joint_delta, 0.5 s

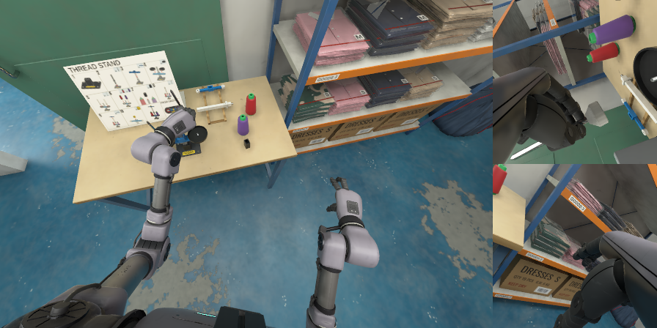R joints -22 1 137 -5 -53 4, 408 -290 119, 42 -6 -90, 90 -5 43, 96, tips 15 -12 123, 26 105 124, 5 106 125, -11 40 66, -27 38 59. L joints 9 13 118 23 -51 -80, 609 317 227, 85 40 -34, -45 89 -6, 3, tips 15 -38 124, 21 -56 125, 5 -55 125, -12 -42 56, -28 -40 51. Torso joints 369. Base. Head 9 67. Camera 218 9 739, 39 6 -92, 16 -99 0

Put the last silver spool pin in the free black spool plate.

R500500500500501500500t500500501i500500500m500500500r500500499l500500500 L424468469561628324497t502485494i499509496m500507497r500500500l500500500
